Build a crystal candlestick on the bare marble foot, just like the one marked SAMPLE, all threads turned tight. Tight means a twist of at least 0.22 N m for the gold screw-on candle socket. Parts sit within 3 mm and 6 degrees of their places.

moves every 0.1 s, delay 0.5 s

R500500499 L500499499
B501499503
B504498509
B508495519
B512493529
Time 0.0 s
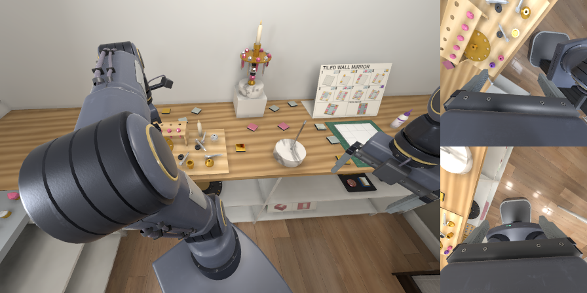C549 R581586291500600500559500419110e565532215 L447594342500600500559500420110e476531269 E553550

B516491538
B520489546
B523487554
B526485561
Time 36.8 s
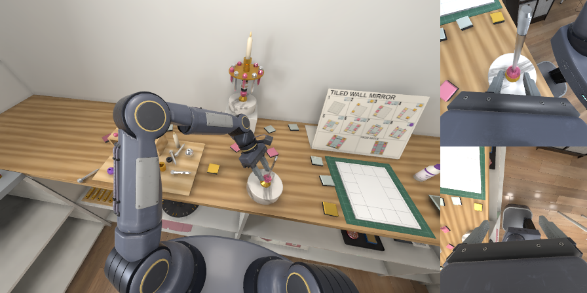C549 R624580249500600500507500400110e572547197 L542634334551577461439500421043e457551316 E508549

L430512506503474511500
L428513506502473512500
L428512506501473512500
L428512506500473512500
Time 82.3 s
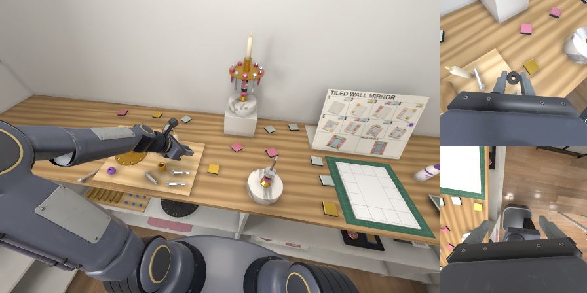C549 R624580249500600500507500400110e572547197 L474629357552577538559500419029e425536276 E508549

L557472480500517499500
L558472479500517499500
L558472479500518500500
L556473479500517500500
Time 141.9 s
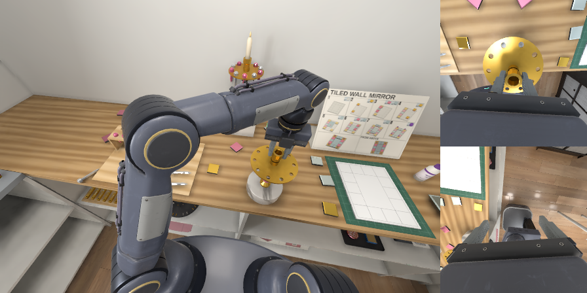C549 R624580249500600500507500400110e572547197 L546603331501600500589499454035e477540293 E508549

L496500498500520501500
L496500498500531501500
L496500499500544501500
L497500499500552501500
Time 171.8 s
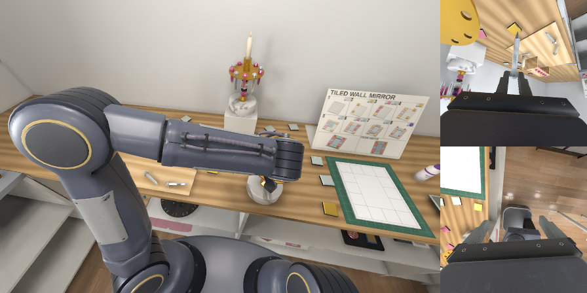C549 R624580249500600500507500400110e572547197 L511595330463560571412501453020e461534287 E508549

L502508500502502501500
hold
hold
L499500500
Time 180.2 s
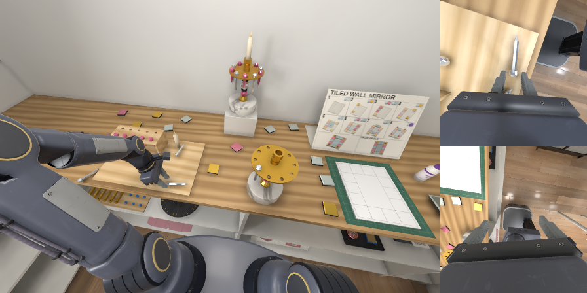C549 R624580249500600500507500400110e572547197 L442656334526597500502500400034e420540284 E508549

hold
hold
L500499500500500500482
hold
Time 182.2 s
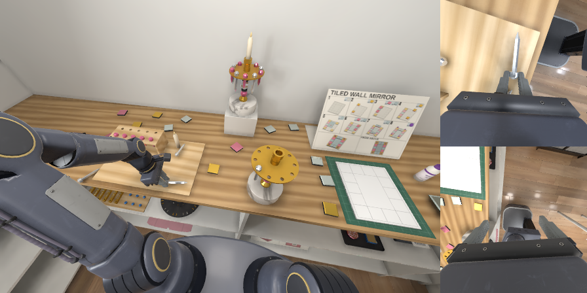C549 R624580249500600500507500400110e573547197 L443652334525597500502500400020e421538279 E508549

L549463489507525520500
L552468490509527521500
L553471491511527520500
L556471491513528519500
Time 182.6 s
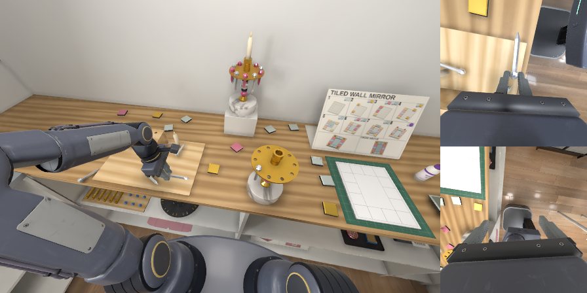C549 R624580249500600500507500400110e572547197 L453634331510600499483500401020e424535269 E508549

L557471491515527518500
L559470492518527516500
L560470493519528514500
L561470492520528512500
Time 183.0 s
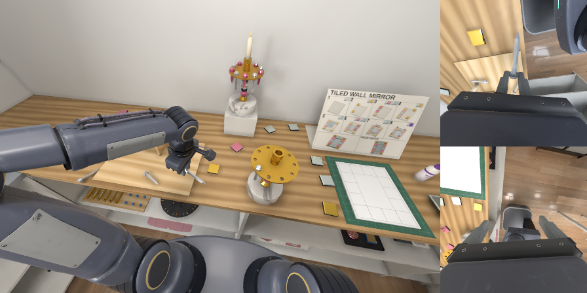C549 R624580249500600500507500400110e572547197 L474618327481597513448501415020e429535276 E508549

L561470492522528510500
L563469492523528508500
L562469492523527505500
L560470491523527503500
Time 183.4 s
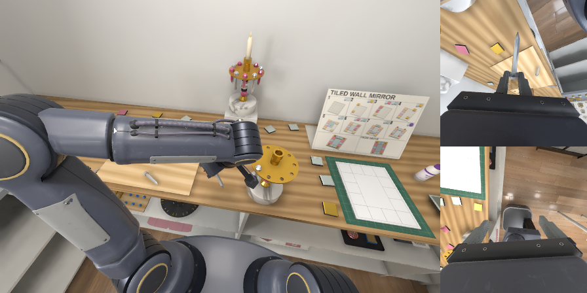C549 R624580249500600500507500400110e572547197 L499605323469583546418501443020e445534288 E508549

L552475492520524501500e523503496
L539484494515517500500
L524498498509511499500
L512509499504506499500
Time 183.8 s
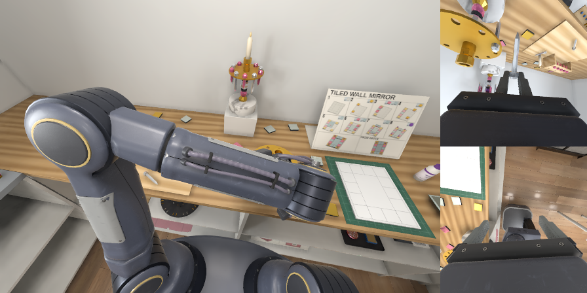C549 R624580249500600500507500400110e572547197 L526592319484559580402500481020e464535288 E508549

L503509501
L499504501500501500500
hold
hold
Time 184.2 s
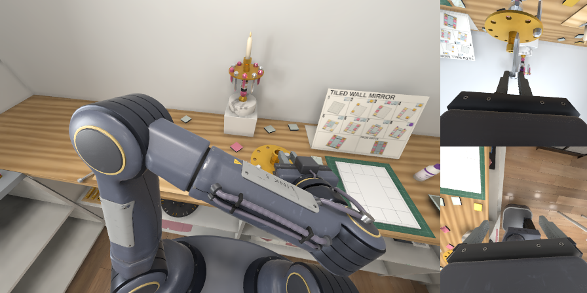C549 R624580249500600500507500400110e572547197 L547582316510535593401500511020e472536287 E508549

hold
hold
hold
L498500500
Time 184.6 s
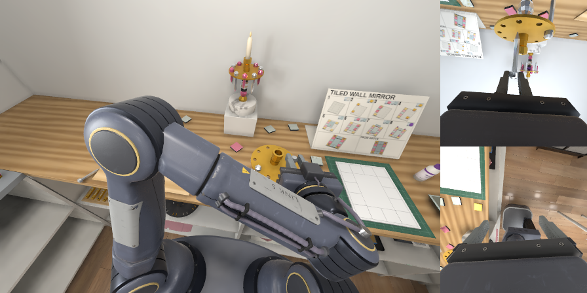C549 R624580249500600500507500400110e572547197 L549585316514533593401500515020e473537287 E508549

hold
L498499500
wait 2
L499501500501500500500
L499503500
L499505500501500500500
L499505500
L498505499501500499500
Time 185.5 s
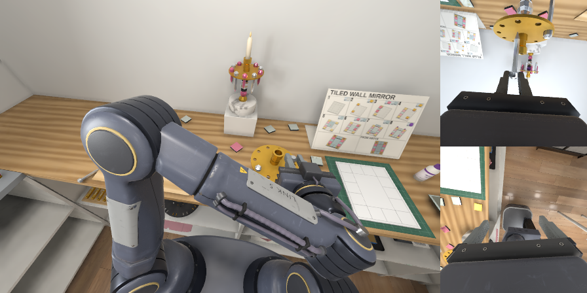C549 R624580249500600500507500400110e572547197 L549585316514533593401500515020e472536287 E508549

L498505499
L499505500
L500505500501500500500
L499505500
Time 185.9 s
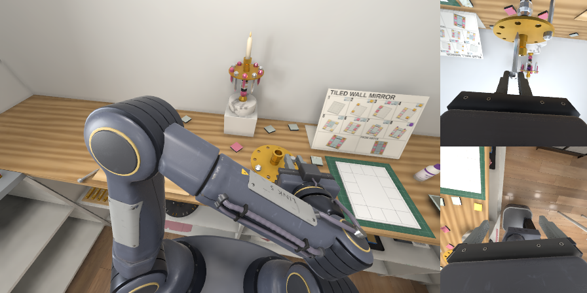C549 R624580249500600500507500400110e572547197 L549587316514532594401500515020e474537287 E508549

L499506499
L499504500
L499501500
hold
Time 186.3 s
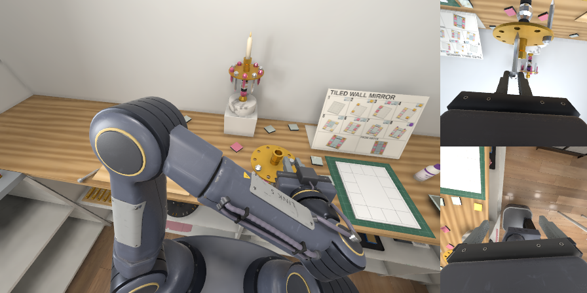C549 R624580249500600500507500400110e572547197 L549589316514531594401501515020e475537287 E508549

hold
L498508500
L499517500
L499526500
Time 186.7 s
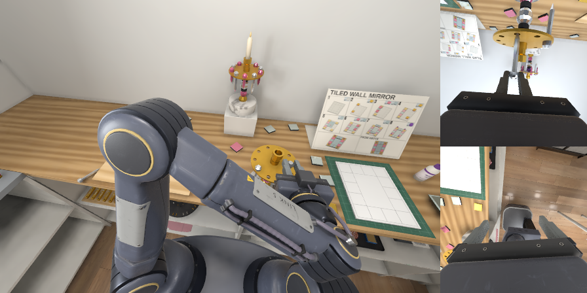C549 R624580249500600500507500400110e572547197 L549591316514530594401501515020e476538288 E508549

L499532500
L499529500e518510507
L499522500e515509507
L499512500
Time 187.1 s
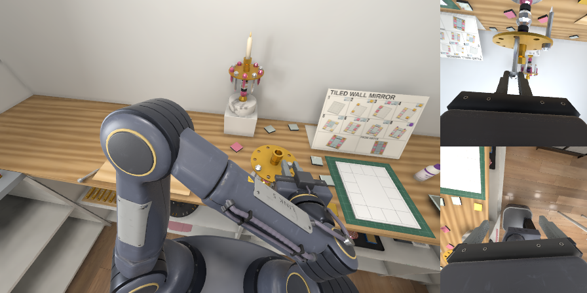C549 R624580249500600500507500400110e572547197 L549595316514530594401501515020e478538288 E508549

L498506499
L498502499
hold
hold
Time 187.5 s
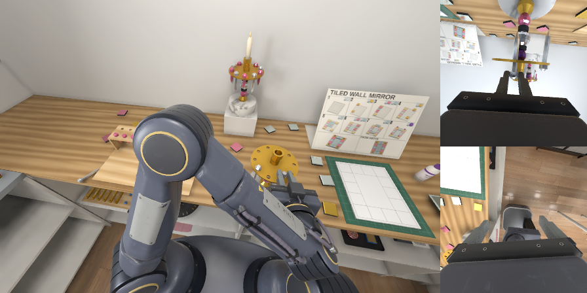C549 R624580249500600500507500400110e572547197 L549607316514530594401501515020e485542290 E508549

L499501500499503500500
L499502500499507500500
L499502500500509500500
L499502500500508500500
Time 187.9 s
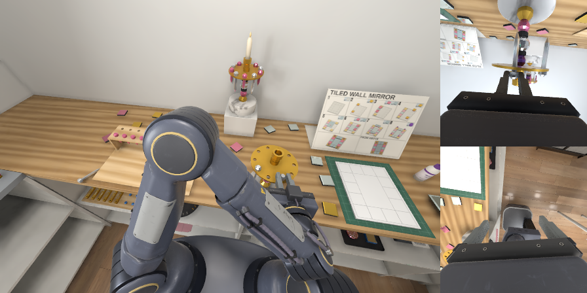C549 R624580249500600500507500400110e572547197 L549609316515530594401501515020e486543291 E508549

L499501500499505500500
hold
L499500499500500500500
hold
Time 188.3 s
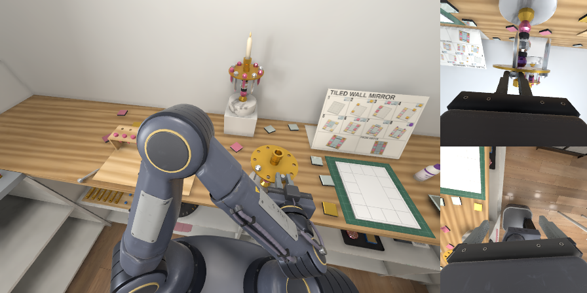C549 R624580249500600500507500400110e572547197 L549610316524531592403501525020e483542292 E508549

L499500500500500500510
hold
hold
hold
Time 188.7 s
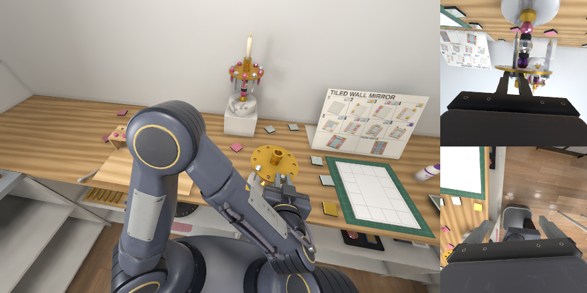C549 R624580249500600500507500400110e572547197 L549610316527531591404501528020e481541292 E508549

hold
hold
L499488500500500500504
L497476500499499500500
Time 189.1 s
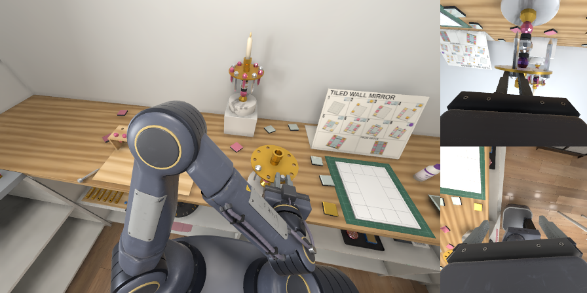C549 R624580249500600500507500400110e572547197 L549610316527531591404501528030e481541292 E508549

L488469505497493500500
L478470510493485501500
L468484516489477501500
L460503519486472501500
L452516522483466499500e495505515
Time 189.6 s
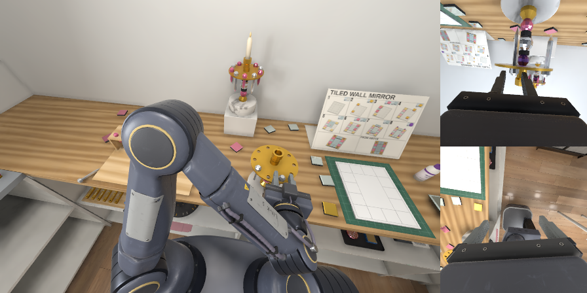C549 R624580249500600500507500400110e572547197 L548605316526532591404501527034e477539291 E508549

L448522522482463496500
L447525522482462494500
L448526521483461491500
L450526520485461489500
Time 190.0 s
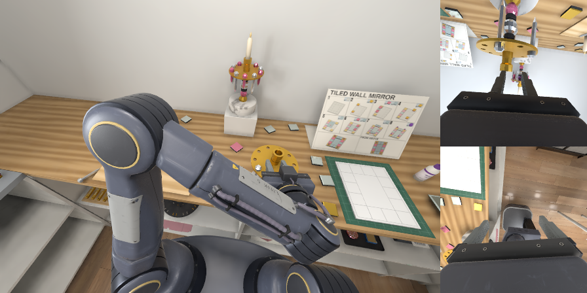C549 R624580249500600500507500400110e572547197 L536599322497546589400501496034e470537291 E508549

L452524520486462487500
L454524520488462485500
L455524520491462483500
L457523521494462482500
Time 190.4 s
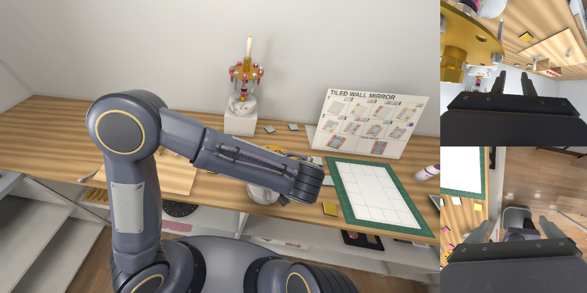C549 R624580249500600500507500400110e572547197 L514609332459569560418501443034e465540299 E508549

L457523522496461481500
L458523523499461481500
L458522525502461481500
L459521526505463481500
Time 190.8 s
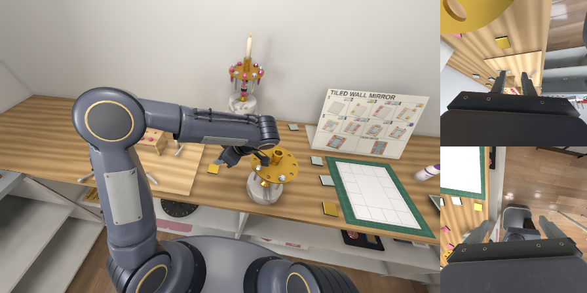C549 R624580249500600500507500400110e572547197 L494620341454587519463501407034e452542304 E508549

L459522527507462482500
L459522528510462483500
L459521530512462485500
L458523530514463487500
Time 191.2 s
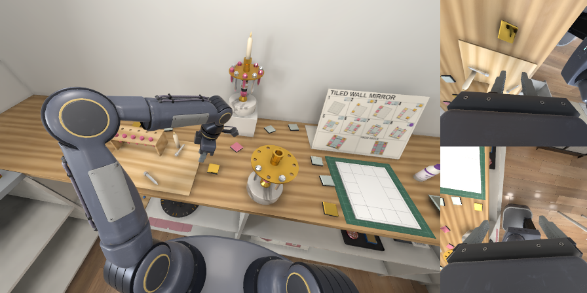C549 R624580249500600500507500400110e572547197 L476630351477597495522500402034e438543304 E508549

L460525528515465489500
L470522521512474493500e489505499
L481516513508484497500e493505502
L491509506504492499500
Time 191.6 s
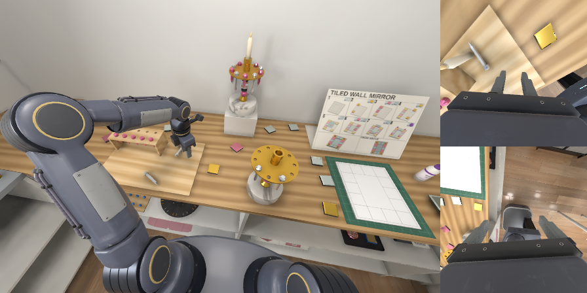C549 R624580249500600500507500400110e572547197 L459640364504600503571500430034e427544300 E508549

hold
hold
hold
hold
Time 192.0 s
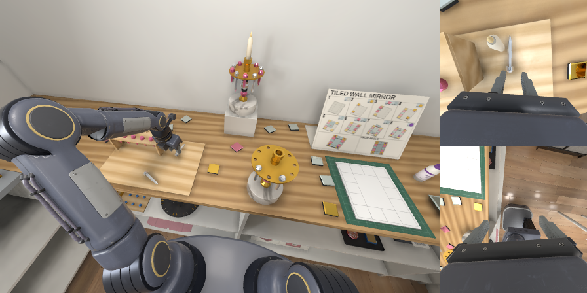C549 R624580249500600500507500400110e573547197 L445650374509597524594499465034e422546299 E508549

hold
L501499499
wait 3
L500509500
L500518500
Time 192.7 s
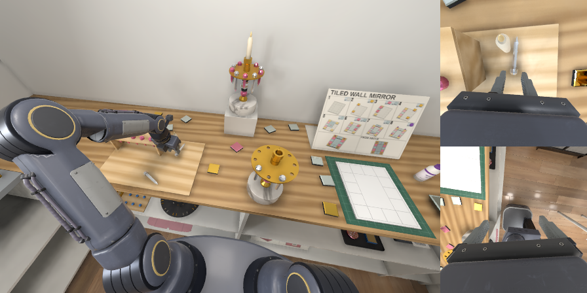C549 R624580249500600500507500400110e572547197 L445650374509597524594500465034e422546300 E508549

L500521499
L499518499
L499511499
hold
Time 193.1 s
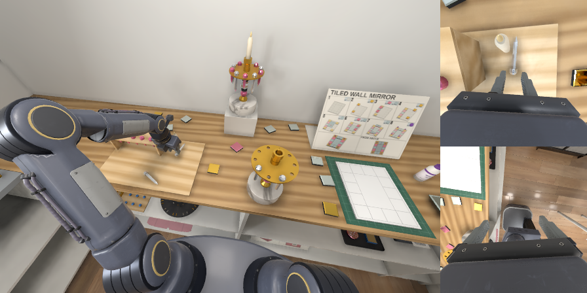C549 R624580249500600500507500400110e572547197 L445651374509597524594500465034e422546301 E508549

L500500499
hold
L500500499501500500482
L500499499
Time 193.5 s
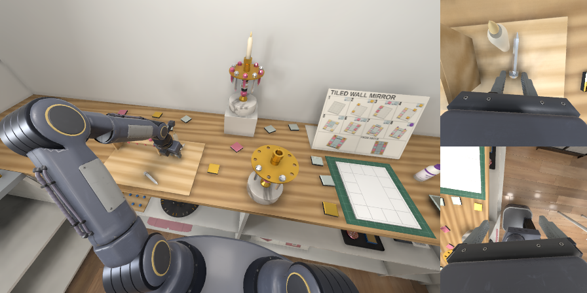C549 R624580249500600500507500400110e572547197 L445659374509597524594500465034e422549305 E508549

hold
L500499500
hold
hold
hold
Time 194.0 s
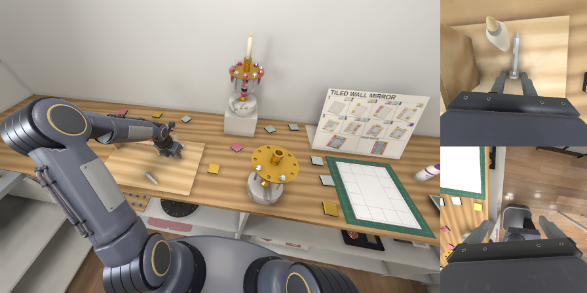C549 R624580249500600500507500400110e572547197 L445659373509596525594500465034e422549304 E508549

hold
L500499499500500500495
hold
hold
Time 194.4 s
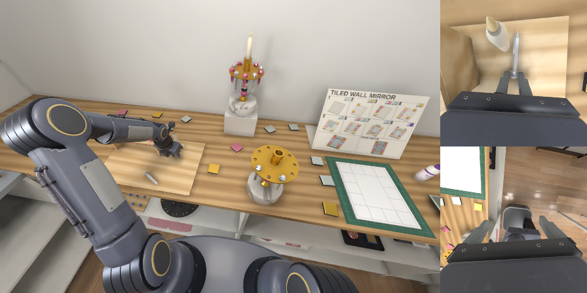C549 R624580249500600500507500400110e572547197 L445659374509596525594500465020e422549304 E508549

L499489500
L500477500499499500500
L503468498498497500500
L509464495496494501500
L522463488489485503500
L535467482481476503500
L545467478476470502500
L550466476474468500500
